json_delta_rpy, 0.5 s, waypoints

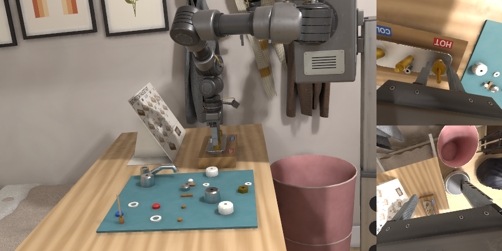R 380 -400 410, 0 0 -100, -97 -24 0, 110. L 451 55 91, 0 0 -100, -21 98 0, 40. Base. Camera -57 1492 575, 38 -89 -26, -92 -37 -10

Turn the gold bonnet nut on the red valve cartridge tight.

{"right": {"position": {"x": 0.3, "y": 0.4, "z": 0.0}}, "left": {"position": {"x": 0.9, "y": -0.4, "z": 0.8}, "rotation": {"roll": 0.0, "pitch": 0.0, "yaw": 62.8}}, "base": {"forward": 0.1, "left": 0.0, "turn_left": 0.0}}
